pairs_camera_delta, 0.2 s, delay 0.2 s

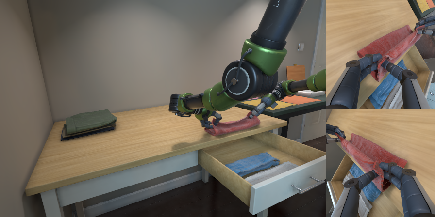R 468 43 971, -67 72 16, 40 17 90, 0, tips 0 -6 142, 12 6 144, -12 7 144. L 246 75 882, 56 53 64, 83 -36 -42, 0, tips 0 6 143, 12 -6 145, -12 -9 145. Base. Camera 1184, -5 -96 -26

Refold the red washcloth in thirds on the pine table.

R: position x=-1 y=+5 z=+7 rotation rx=-13.8 ry=+10.5 rz=+0.6 thumb thumb_x=+0 thumb_y=+18 thumb_z=-11 index index_x=+0 index_y=-13 index_z=-7 middle middle_x=+0 middle_y=-16 middle_z=-8 | L: position x=-2 y=+6 z=+6 rotation rx=-12.1 ry=-6.6 rz=-10.7 thumb thumb_x=+0 thumb_y=-19 thumb_z=-12 index index_x=+0 index_y=+15 index_z=-8 middle middle_x=+0 middle_y=+17 middle_z=-8 | base forward=+0 left=+0 turn_left=+0.0
